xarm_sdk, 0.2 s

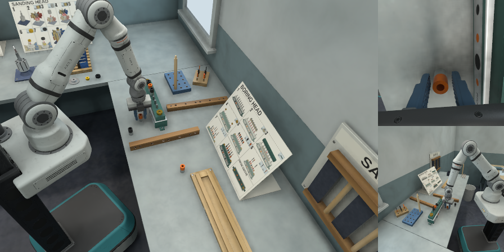R 468 -40 26, -1 0 -100, 88 -47 -1, 32. Base. Camera -95 -858 1019, 51 45 -73, 69 -72 4
arm.set_servo_cartesian([468.4, -40.3, 25.9, -179.7, 0.2, 62.0])
arm.set_gripper_position(249)
base.move(0.0, 0.0, 0.0)

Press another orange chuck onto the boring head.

arm.set_servo_cartesian([468.3, -40.3, 25.9, -179.7, 0.2, 62.0])
arm.set_gripper_position(2)
base.move(0.1, 0.0, 0.0)
